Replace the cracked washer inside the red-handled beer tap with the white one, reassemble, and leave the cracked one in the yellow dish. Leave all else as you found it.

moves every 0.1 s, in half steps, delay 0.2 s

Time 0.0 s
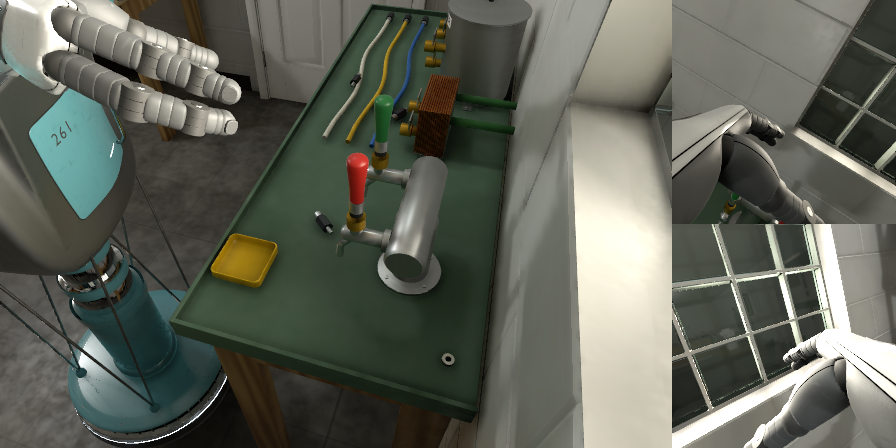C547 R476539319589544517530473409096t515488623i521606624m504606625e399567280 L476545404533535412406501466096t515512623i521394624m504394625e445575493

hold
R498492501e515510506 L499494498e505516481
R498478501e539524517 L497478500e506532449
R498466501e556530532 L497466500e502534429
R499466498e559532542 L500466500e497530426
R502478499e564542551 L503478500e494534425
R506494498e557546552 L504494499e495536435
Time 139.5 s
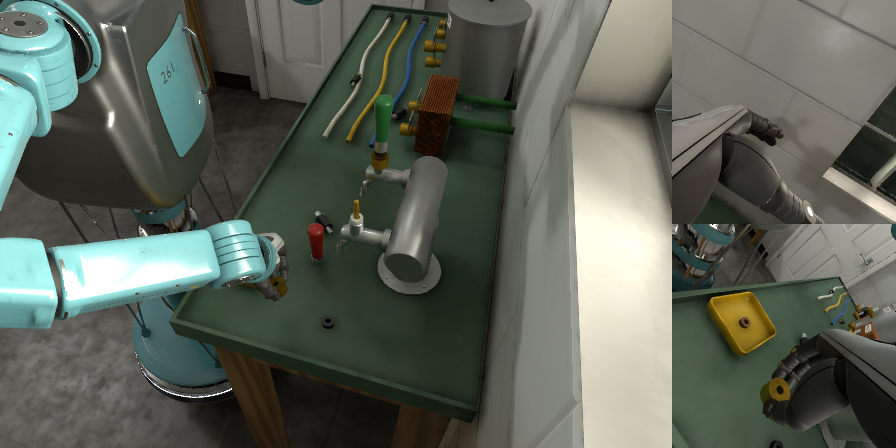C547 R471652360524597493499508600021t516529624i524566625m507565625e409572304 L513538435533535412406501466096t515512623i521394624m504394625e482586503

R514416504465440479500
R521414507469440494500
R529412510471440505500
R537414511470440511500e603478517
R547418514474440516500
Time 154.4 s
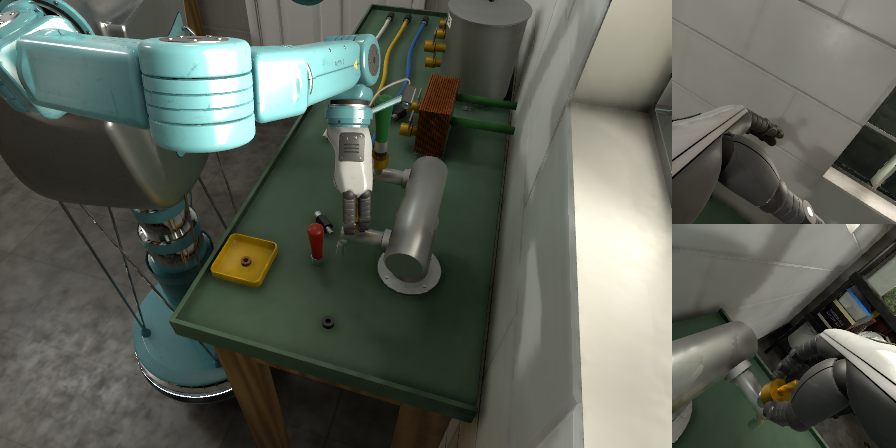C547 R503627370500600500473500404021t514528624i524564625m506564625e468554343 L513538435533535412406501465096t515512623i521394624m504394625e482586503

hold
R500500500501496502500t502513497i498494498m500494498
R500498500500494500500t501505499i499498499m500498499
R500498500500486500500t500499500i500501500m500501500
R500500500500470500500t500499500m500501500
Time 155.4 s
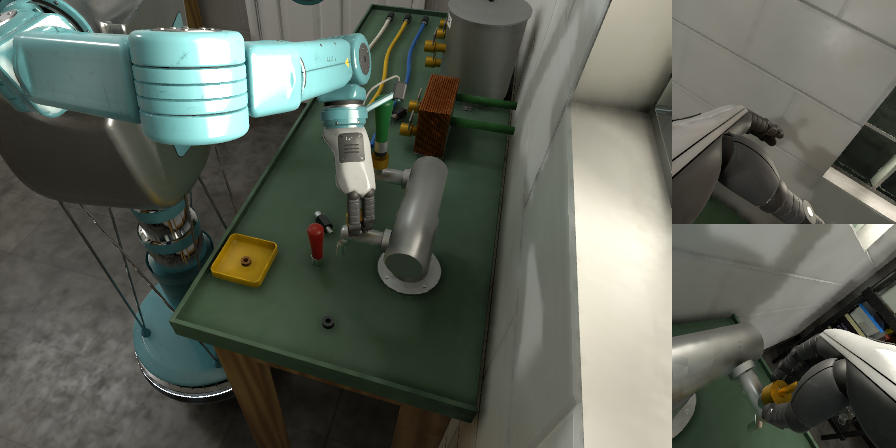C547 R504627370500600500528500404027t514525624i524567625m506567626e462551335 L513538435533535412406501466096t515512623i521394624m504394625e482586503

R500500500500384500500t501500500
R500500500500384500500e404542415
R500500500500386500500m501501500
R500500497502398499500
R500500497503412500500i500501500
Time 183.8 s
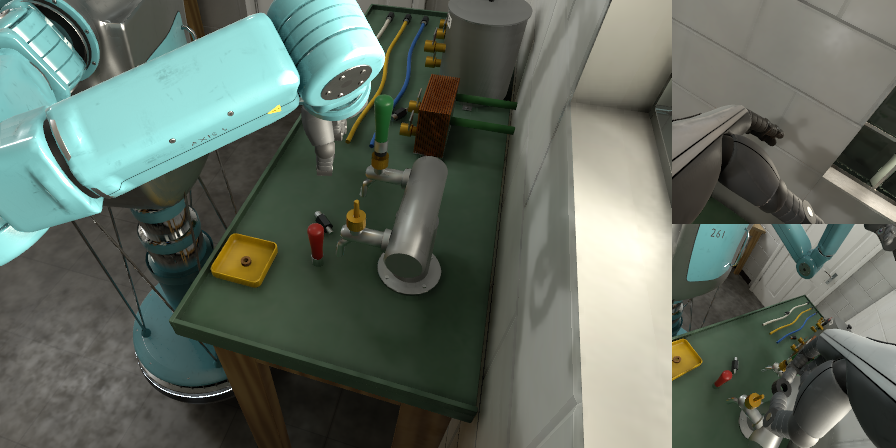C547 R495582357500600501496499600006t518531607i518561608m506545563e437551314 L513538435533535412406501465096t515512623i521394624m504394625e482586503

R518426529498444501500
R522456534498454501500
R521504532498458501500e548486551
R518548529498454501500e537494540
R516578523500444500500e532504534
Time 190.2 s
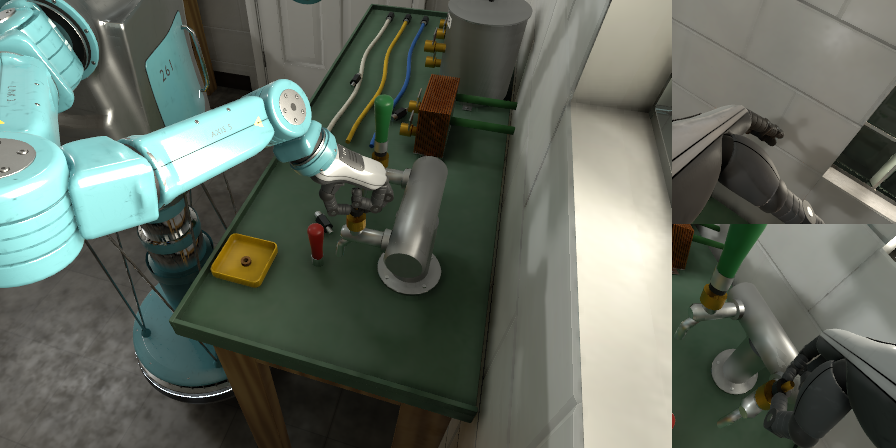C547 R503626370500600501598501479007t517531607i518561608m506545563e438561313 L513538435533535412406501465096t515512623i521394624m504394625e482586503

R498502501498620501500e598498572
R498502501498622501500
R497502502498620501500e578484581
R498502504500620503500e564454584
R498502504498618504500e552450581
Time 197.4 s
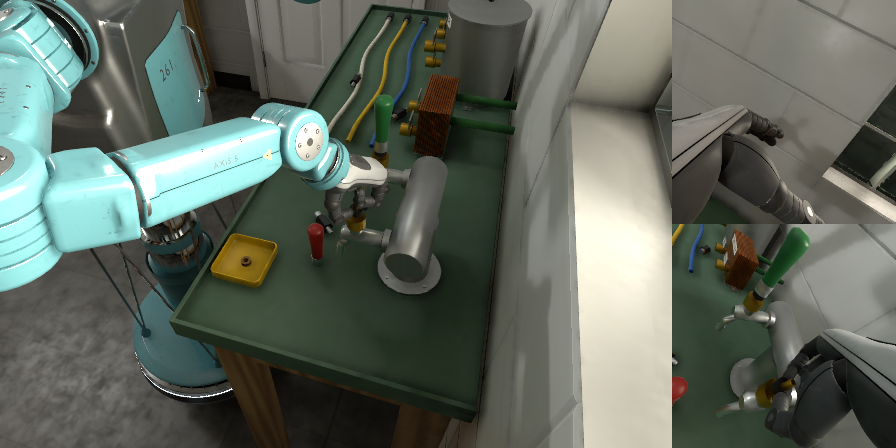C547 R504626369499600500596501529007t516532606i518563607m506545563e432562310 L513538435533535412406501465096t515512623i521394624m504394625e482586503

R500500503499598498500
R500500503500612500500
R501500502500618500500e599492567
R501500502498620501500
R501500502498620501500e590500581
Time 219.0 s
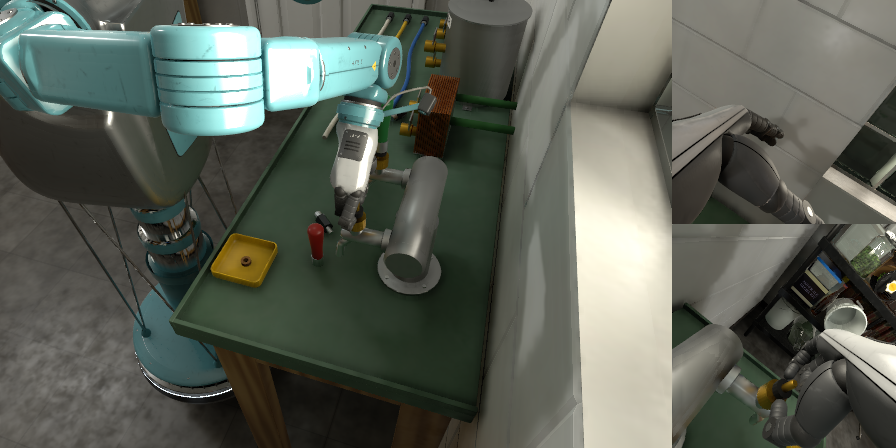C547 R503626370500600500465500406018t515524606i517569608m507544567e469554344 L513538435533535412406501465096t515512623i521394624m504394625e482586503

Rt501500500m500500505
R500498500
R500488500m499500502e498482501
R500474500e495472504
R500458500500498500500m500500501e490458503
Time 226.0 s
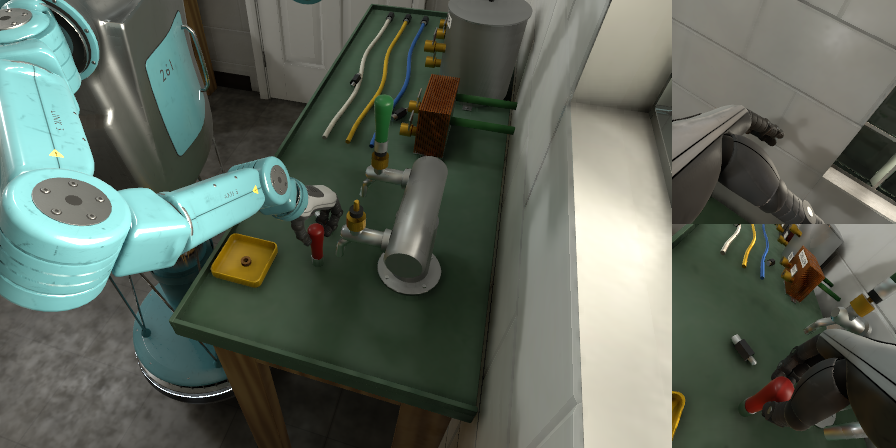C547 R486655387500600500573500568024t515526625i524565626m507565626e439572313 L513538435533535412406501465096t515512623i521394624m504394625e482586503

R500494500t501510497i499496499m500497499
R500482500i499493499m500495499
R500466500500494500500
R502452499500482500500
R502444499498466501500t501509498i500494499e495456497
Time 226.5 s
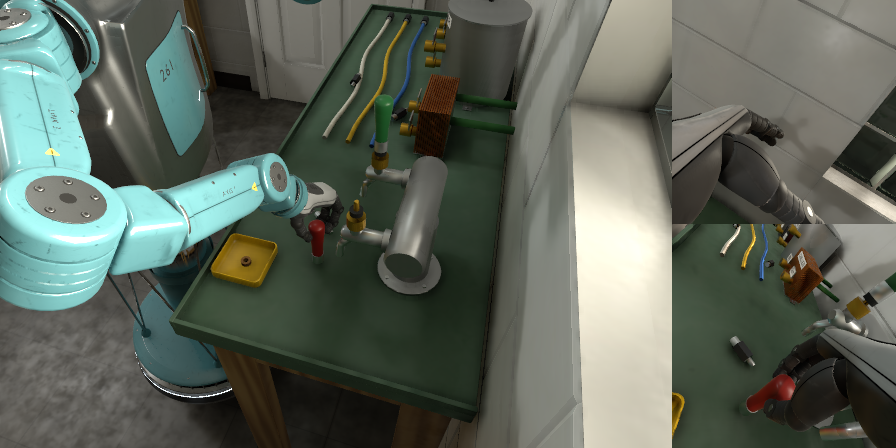C547 R486651386500600500572500569022t515530624i523567625m507567625e438570312 L513538435533535412406501465096t515512623i521394624m504394625e482586503

R502442499498454501500t501510498e496456498
R503440498500448500500t501513497i499493498m499494498e498470501
R505436496500440500500t501515496i499492498m499493498e498496501
R505430496501430502500
R505422496501424502500t501515496i499491498m500493498
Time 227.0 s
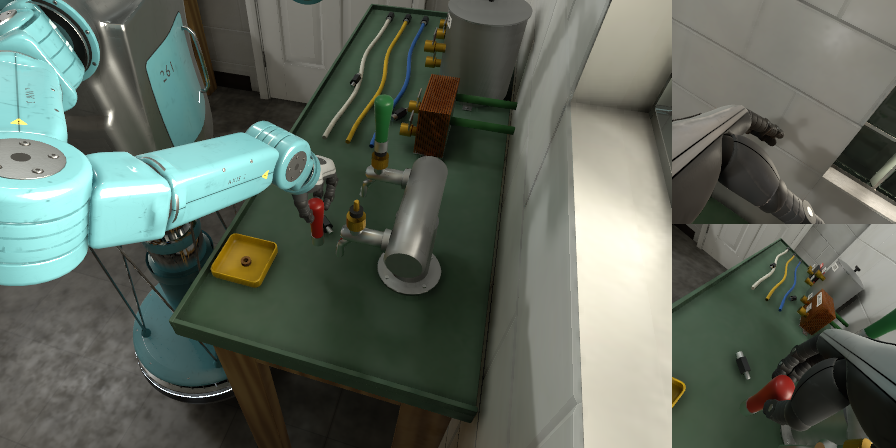C547 R487635386500600499537501593022t515530624i524567625m506566625e436563312 L513538435533535412406501465096t515512623i521394624m504394625e482586503

R506418495501418502500
R509416493500416500500
R513416490500416500500e557474539
R516416485498416501500e561466548
R519418482498416501500e562466555
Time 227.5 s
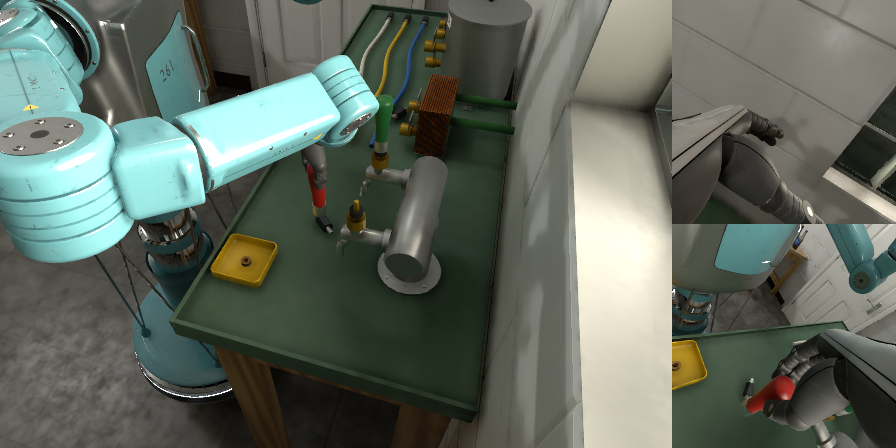C547 R489613383501600500465500594021t515530624i524566625m506566625e446558318 L513538435533535412406501465096t515512623i521394624m504394625e482586503

R524422479498416501500e559464561
R529424475498416501500e556462568
R530434474497422500500e549468565
R530454474497436500500e535466557
R530470471497444500500e523438561
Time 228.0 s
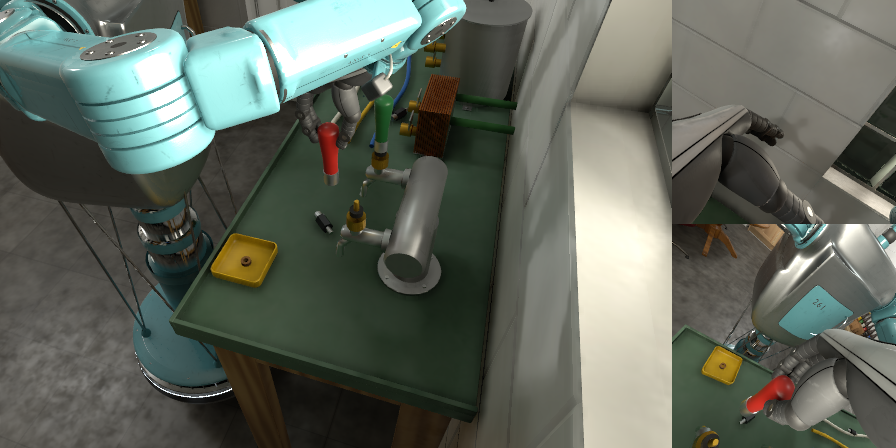C547 R496593378500600501410500543021t515529624i524566625m506566625e461549334 L513538435533535412406501465096t515512623i521394624m504394625e482586503

R530490471497452500500e514434560
R527516473497458500500e512462547
R519536479499468498500
R511542488499480498500
R505532496t502513496i499493498m500494498
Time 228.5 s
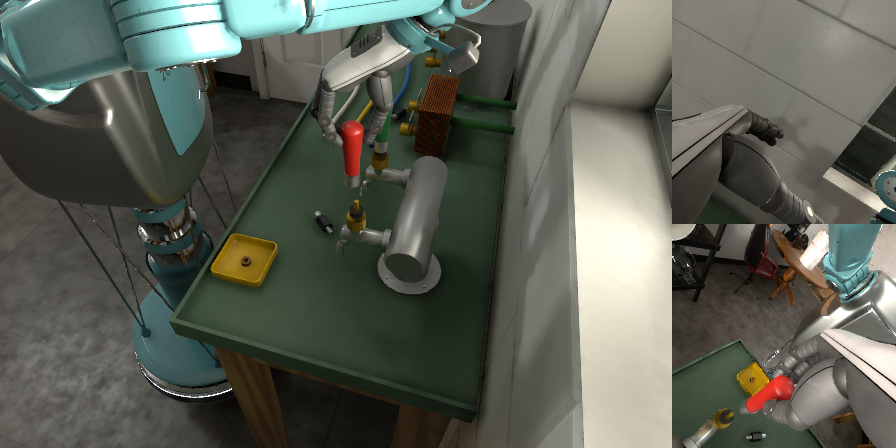C547 R503593371500600500400500502021t515529624i524566625m506566625e465539346 L513538435533535412406501465096t515512623i521394624m504394625e482586503

R500514500t501510497i499494498m500496498
hold
hold
Rm500496499
R500502500
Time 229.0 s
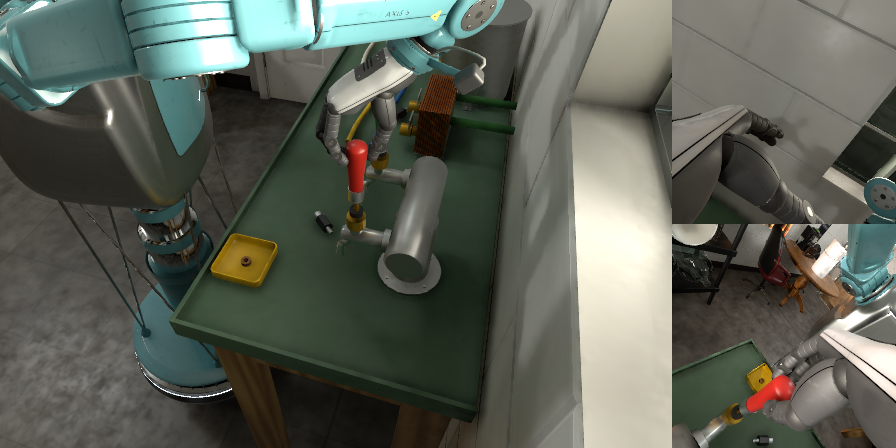C547 R503597370500600500400500499022t515529624i524566625m506566625e466541346 L513538435533535412406501465096t515512623i521394624m504394625e482586503

R503504500
R503506500
R500508500
R500510500
R500510500
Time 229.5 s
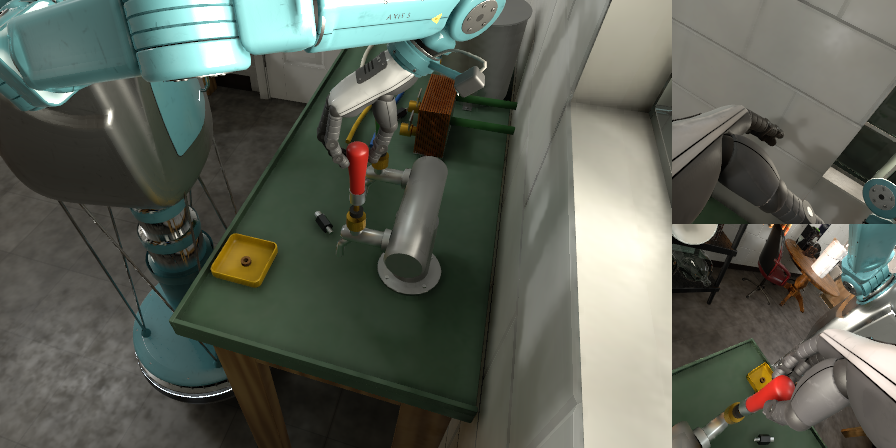C547 R504598370500600500400500499022t515529624i524566625m506566625e466542346 L513538435533535412406501465096t515512623i521394624m504394625e482586503

R500510500
R500510500
R500510500
R500508500
R500506500
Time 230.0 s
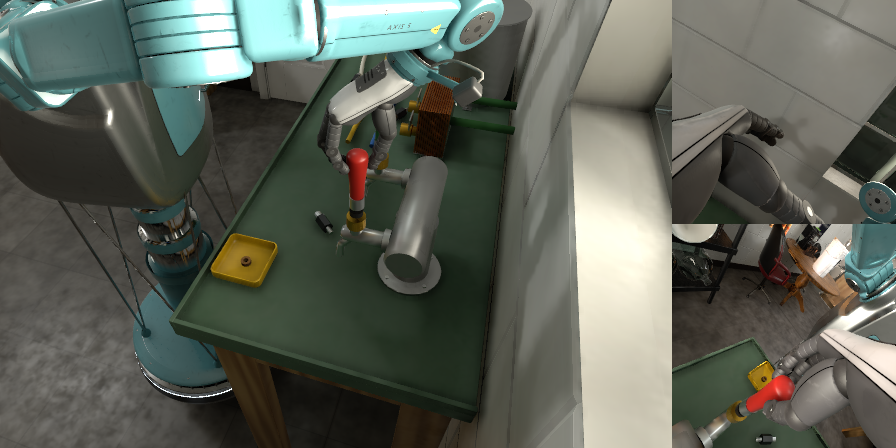C547 R504601370500600500400500499022t515529624i524566625m506566625e467543345 L513538435533535412406501465096t515512623i521394624m504394625e482586503

Rt502512497m500495498
Rt502511498m500496499
Rt502513497m500495499
Rt502515496i498493498m500494498
R499504498500508500500t502516495i498492498
R499504498500522500500
R500502500500554500500e489502480
R500502500500592500500
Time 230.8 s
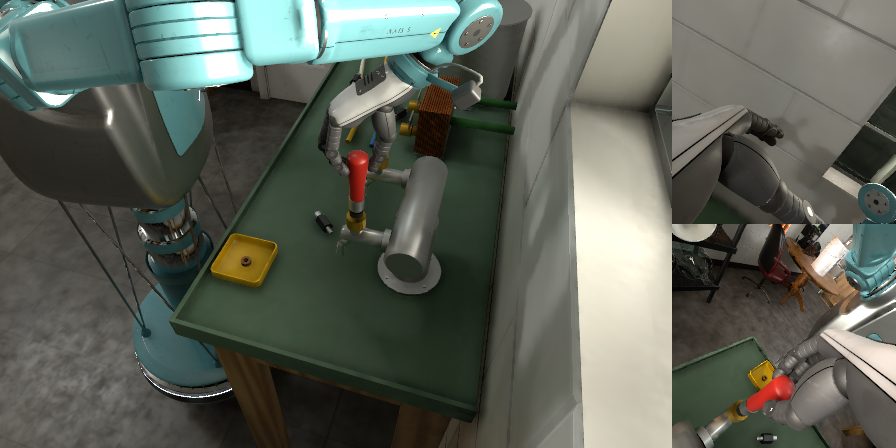C547 R504601370500600500400500503022t515529624i523566625m507566625e466544344 L513538435533535412406501465096t515512623i521394624m504394625e482586503

R499502498500614500500e458522428
R499502498500620500500
R499502498502620499500e425530409
R499502498502622499500
R499502498503622500500e409510427
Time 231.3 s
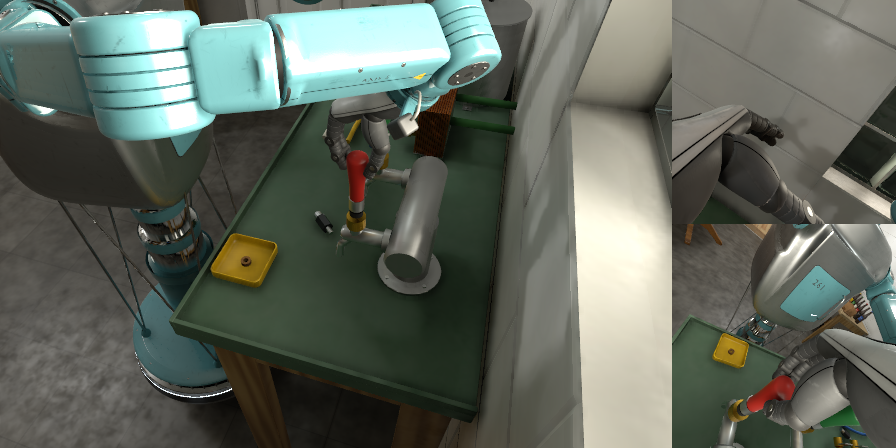C547 R504601370500600499449501586022t515529624i523566625m507566625e454548327 L513538435533535412406501466096t515512623i521394624m504394625e482586503

R500502500503622500500
R500502500502612499500e415496455
R500502500502600499500
R500502500502592499500
R500500500502586499500
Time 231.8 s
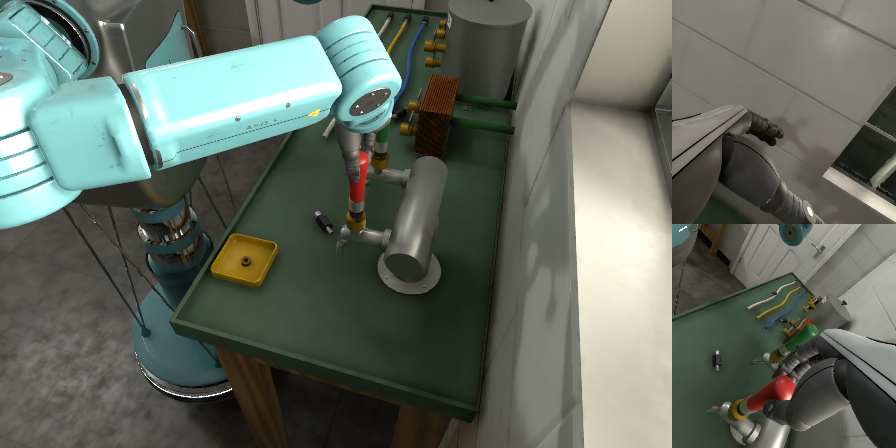C547 R503601370500600499550501587022t515529624i523566625m507566625e432549312 L513538435533535412406501466096t515512623i521394624m504394625e482586503

R501500502501582502500e482496494
R501502502501580502500e502508499
R501502502500586500500e517514502
R501502502500592500500e534506511
R501500502500600500500
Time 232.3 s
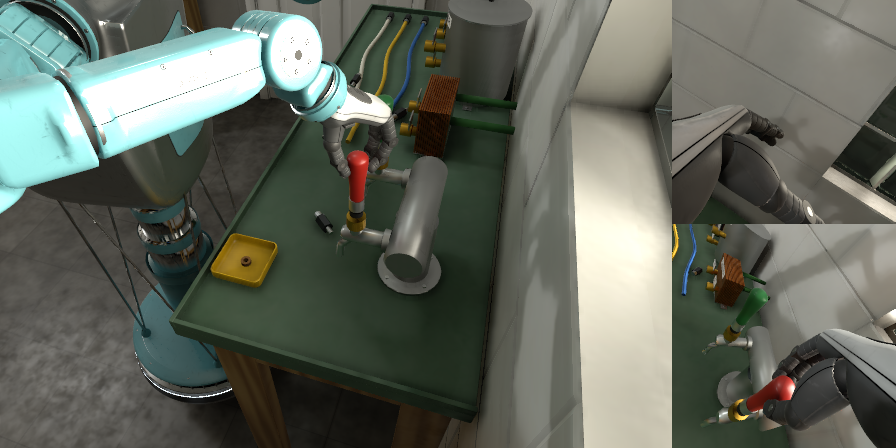C547 R503601370499600500594501535021t515529624i523566625m507566625e429549311 L513538435533535412406501466096t515512623i521394624m504394625e482586503

R501500502500612500500
R503500500500618500500e586446570
R503500500500620500500
R503500500497622500500
R503500500498622501500e577478587
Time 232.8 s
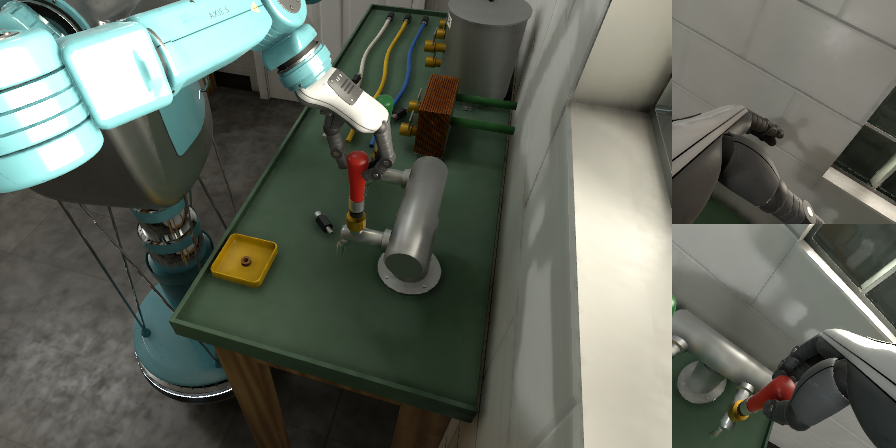C547 R503601370500600501581501441022t515529624i523566625m507566625e448540325 L513538435533535412406501465096t515512623i521394624m504394625e482586503

R502500499498620501500e557470585
R502500499498620501500e544466585
R502500499498600501500e531478565
R500498500498554501500
hold
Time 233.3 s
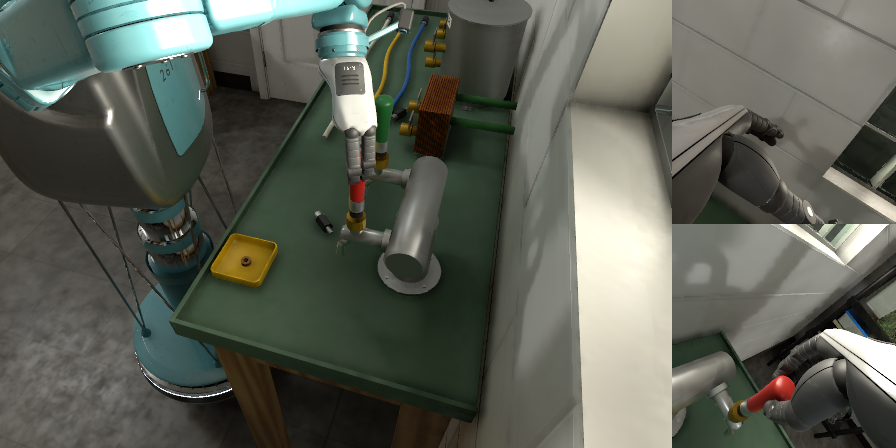C547 R503602371501600500477500403022t514529624i523566625m507566625e462534345 L513538435533535412406501465096t515512623i521394624m504394625e482586503

R500500500501502502500
hold
Rt502509498i500496499m500497499
R500500500500498500500t500501500i500499500m500499500
R500500500500490500500t500499500i500501500m500501500
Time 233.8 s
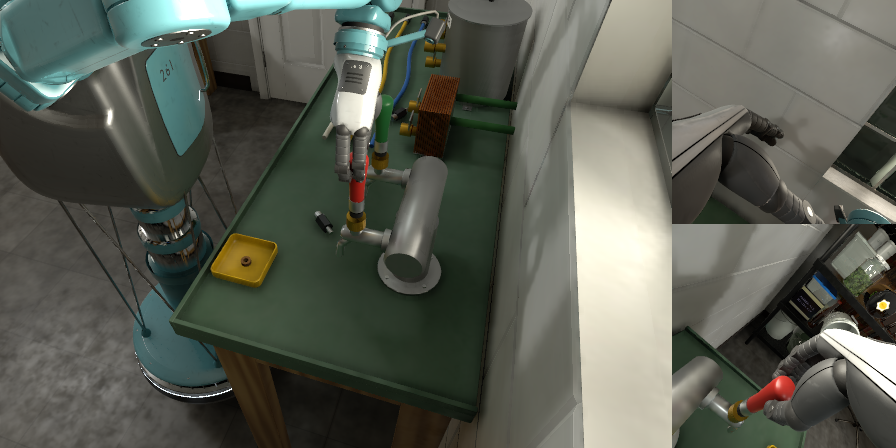C547 R503602371500600500470500404022t515529624i523566625m507566625e463534346 L513538435533535412406501465096t515512623i521394624m504394625e482586503

R500500500500482500500t500499500i500502500m500502500
R500500500501458502500t500498500i500502500m500503500
R500500497501422502500i500502500
R499500498500394500500t500498500e455494444
R499500498500386500500i499500500
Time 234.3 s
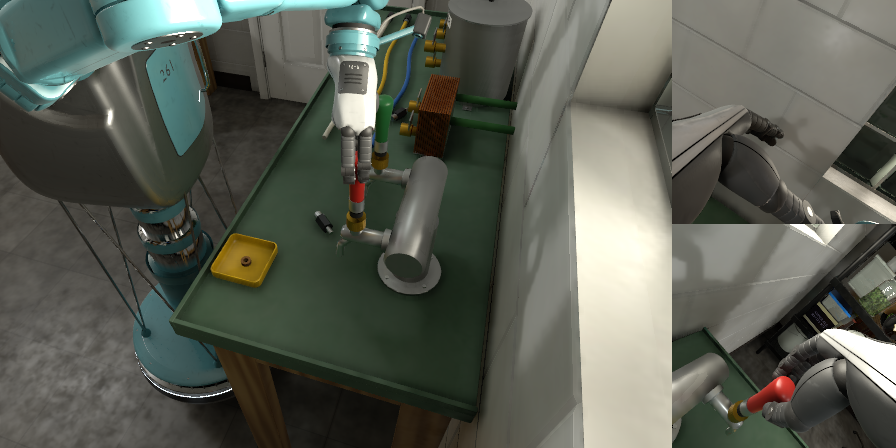C547 R504602370500600500515501401028t515526624i524569625m507569625e459533342 L513538435533535412406501466096t515512623i521394624m504394625e482586503

R500500500500384500500i500499500e432510421
R500500500500384500500i500499500
R500500500500384500500t500499500
R499500498501384502500i500501500
R499500498501388502500m500501500
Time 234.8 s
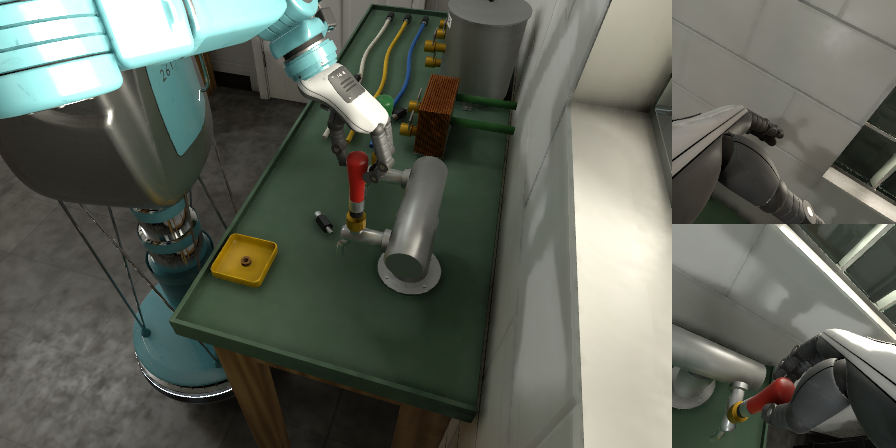C547 R503602371499600500594501467029t515524624i523568625m507569625e441539321 L513538435533535412406501466096t515512623i521394624m504394625e482586503

R500500497502398499500i500502500
R502500499502406499500
R502500499500410500500
R502500499500410500500
R502500499500408500500e521532501
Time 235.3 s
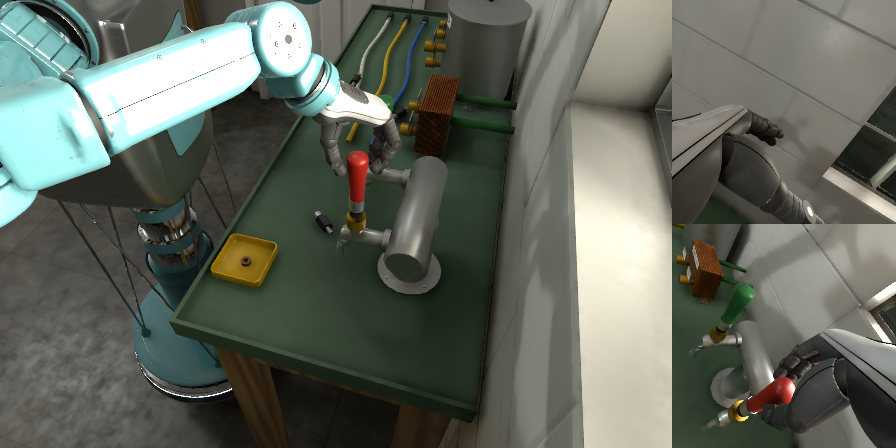C547 R503601370499600500588501547031t515524624i523570625m507570625e429551310 L513538435533535412406501466096t515512623i521394624m504394625e482586503

R502500499500404500500e542544508
R500502500500398500500t501499500
R500502500500392500500
R501498502500386500500
R500500503500382500500
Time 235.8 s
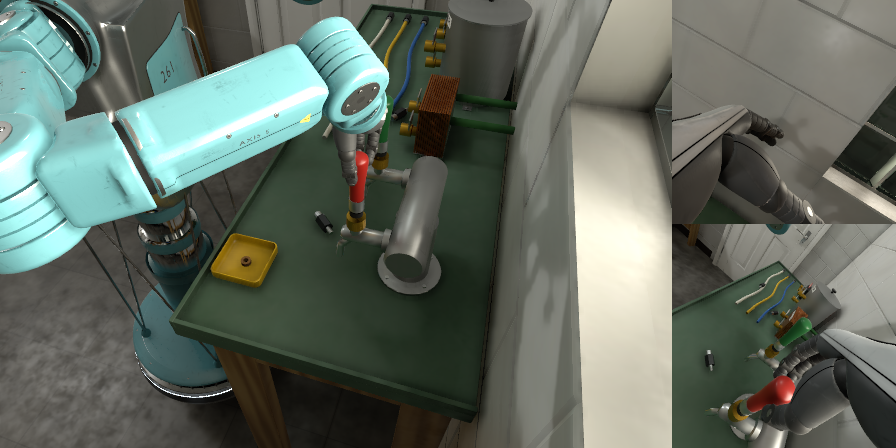C547 R503602370500600499506501600032t515523624i523570625m507570625e440558314 L513538435533535412406501465096t515512623i521394624m504394625e482586503

R500502503500382500500
R500502500499384498500e581492573
R500500500497384500500
R500498500497382500500e558470576
R500500500497388500500e540444570 Le499500498
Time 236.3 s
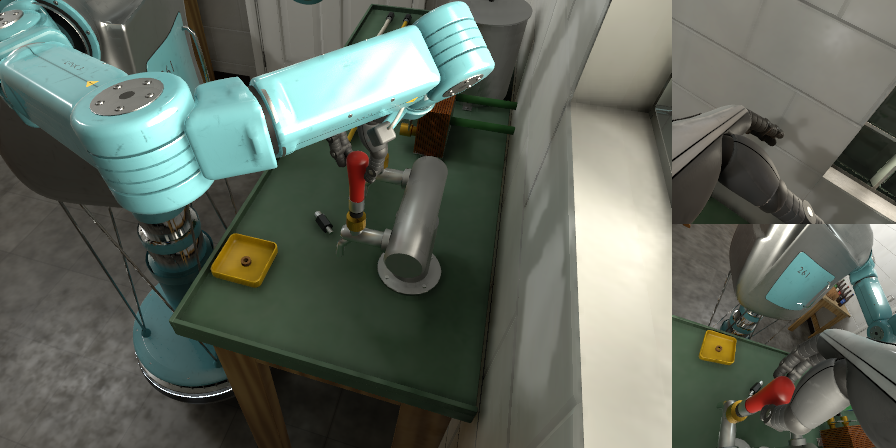C547 R503602371500600501414499552032t515523624i523570625m507570625e461558332 L513538435533535412406501465096t515512623i521394624m504394625e482586503

R500498497496416498500e521440552
R500498497497448500500e511462533
R500500497499476498500
R500500497499492498500
hold
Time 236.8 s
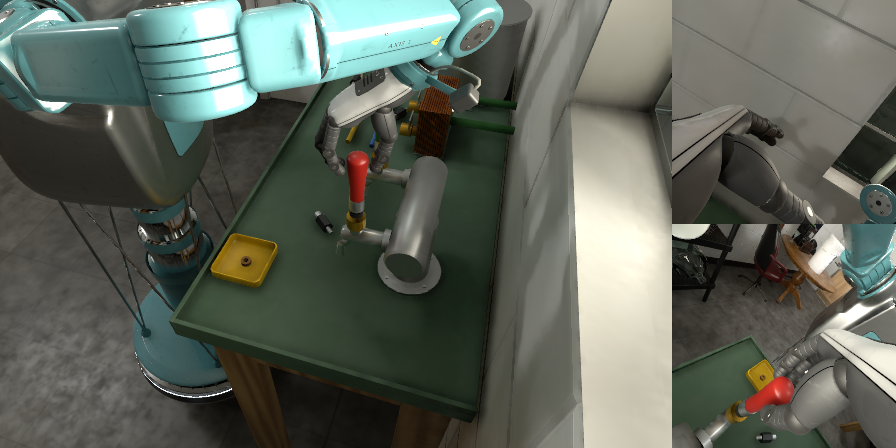C547 R503601370500600500400500499032t515523624i523570625m507570625e467548343 L513538435533535412406501466096t515512623i521394624m504394625e482586503

hold
R501500502500502500500t500503500i500499500m500498500
Rt500508500i500493500m500492500
R500500500500504500500t500501500i501500500m499500500
R500500500500506500500t500506499i500498500m500497499
R500500500500514500500t501512497i499496499m500496498
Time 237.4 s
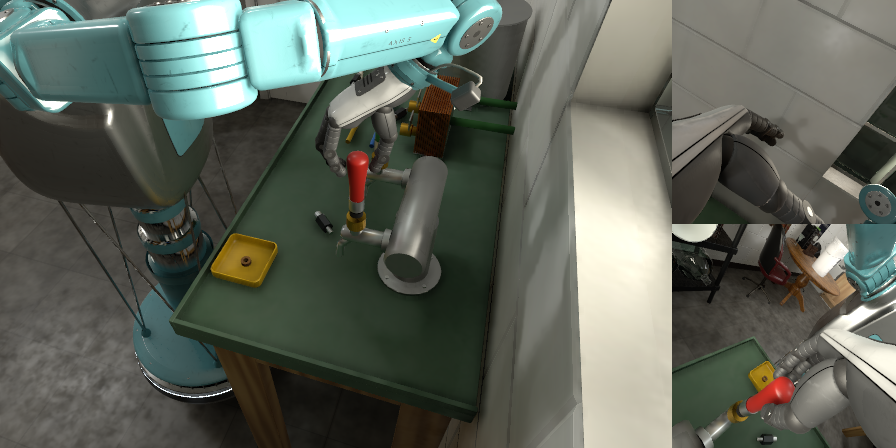C547 R503601370500600500400500499025t515527624i523567625m507567625e467548343 L513538435533535412406501465096t515512623i521394624m504394625e482586503

R500500500500530500500t501516495i499493498m500493497
R499500498500566500500e483500472
R497500500500600500500t501515496i499493499m499492498
R498500501500616500500e451500435
R498500501502618499500
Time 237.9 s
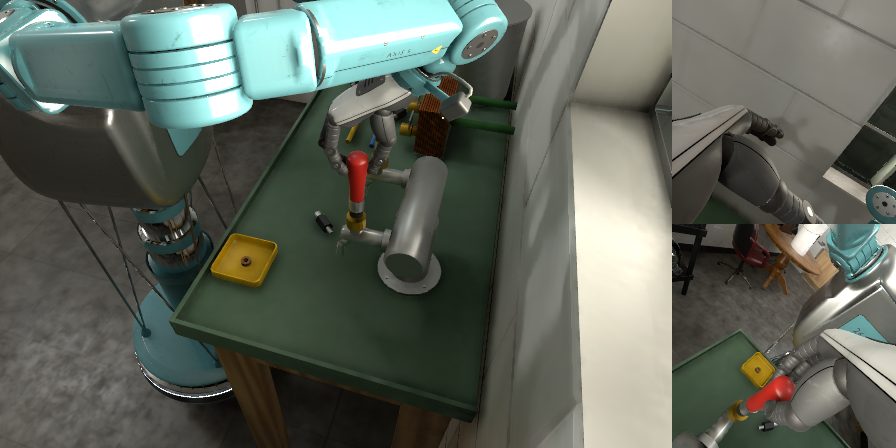C547 R504602370500600499411501546022t515529624i524566625m506566624e463549337 L513538435533535412406501466096t515512623i521394624m504394625e482586503

R500500500502618499500
R500500500500620500500
R500500500500620500500
R500500500502618499500
R500500500503608500500e423496461
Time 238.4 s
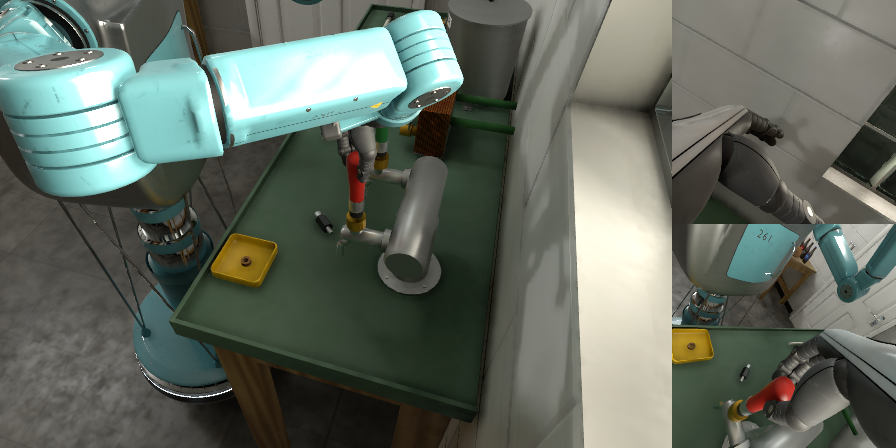C547 R503602370500600498490502600022t515529624i523566625m506565625e443550317 L513538435533535412406501466096t515512623i521394624m504394625e482586503

R501500502503596500500
R501500502500588500500
R501500502500584500500
R501500502500584500500e492504496
R502500499500586500500e505516496
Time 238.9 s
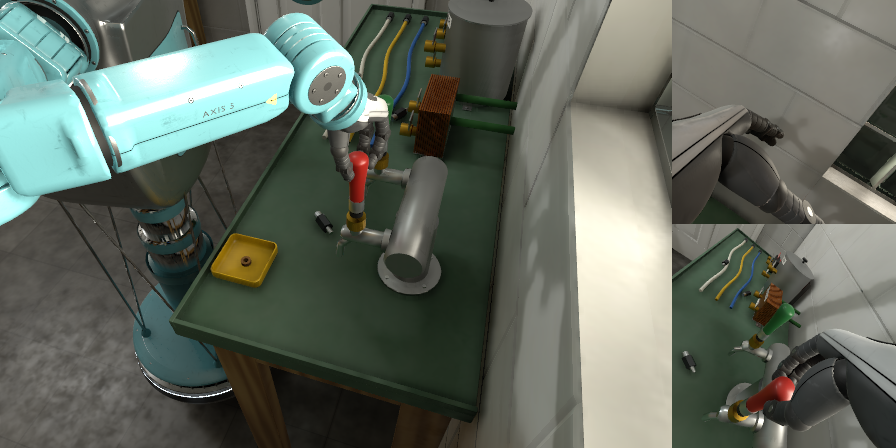C547 R503602370500600499578501562022t515529624i523566625m506565625e428548311 L513538435533535412406501466096t515512623i521394624m504394625e482586503

R502500499500592500500e527518504
R503500500500596500500
R503500500500606500500
R502500499500616500500
R503500500500620500500e588456573
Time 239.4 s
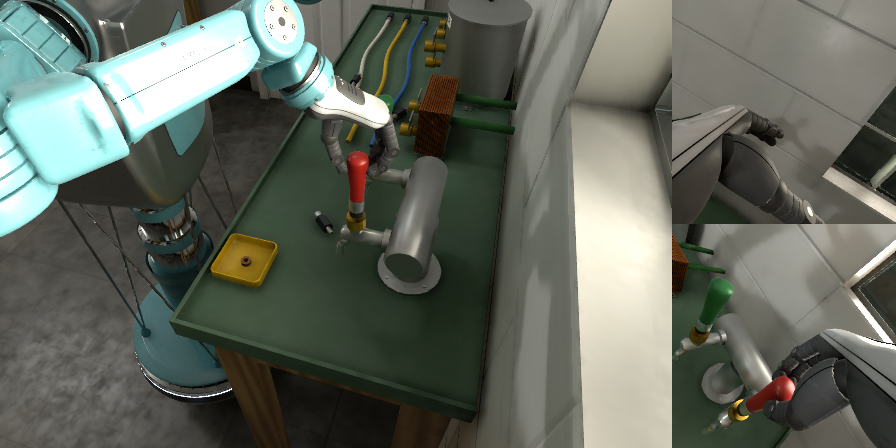C547 R503602370499600500600501491022t515529624i523566625m506565625e437548315 L513538435533535412406501465096t515512623i521394624m504394625e482586503

R502500499500620500500e583456582
R502500499499620498500
R502500499498620501500e563462588
R500500497500622500500e547456588
R500500497500616500500e533462576
